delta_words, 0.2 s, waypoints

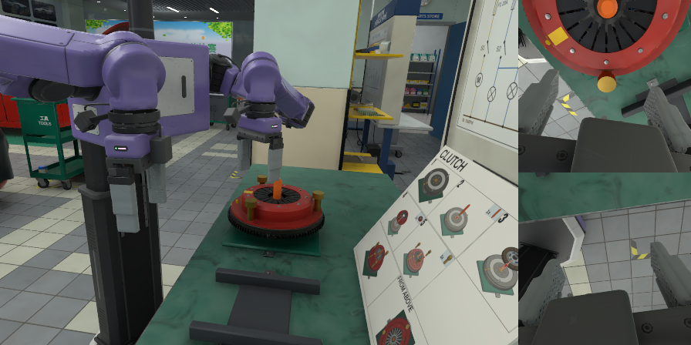R -171 215 470, 2 100 0, -10 1 -99, 94. L 6 223 716, 1 100 -1, 64 -1 -77, 94. Base. Camera 401, 1 30 95, 100 -4 0

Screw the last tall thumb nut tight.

R away 1 tipaway 0 L right 31 up 32 away 59 ccw 7 B500500500
